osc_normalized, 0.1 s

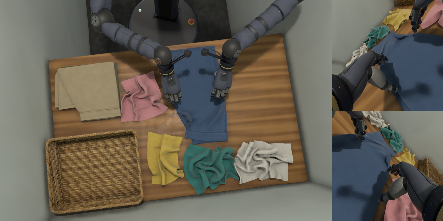R 556 184 68, 1 0 -100, 84 54 1, 90, tips 15 -5 125, 21 99 126, 4 99 126, -13 99 122, -28 99 105. L 497 364 68, 2 0 -100, -100 -8 -2, 89, tips 15 6 125, 21 -99 126, 4 -99 126, -13 -100 122, -28 -99 105. Base. Camera 765 191 1169, -9 -2 -100, -22 98 0

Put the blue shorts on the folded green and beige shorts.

[-0.006, 0.003, -0.002, 0.000, 0.000, 0.000, -0.86, 0.000, 0.000, 0.000, 0.000, 0.000, 0.000, 0.000, 0.000, 0.000, 0.000, 0.000, 0.000, 0.000, 0.000, 0.000, -0.003, 0.004, 0.002, -0.001, 0.000, 0.014, -0.87, 0.000, 0.000, 0.000, 0.000, 0.000, 0.000, 0.000, 0.000, 0.000, 0.000, 0.000, 0.000, 0.000, 0.000, 0.000, 0.000, 0.000, 0.000]
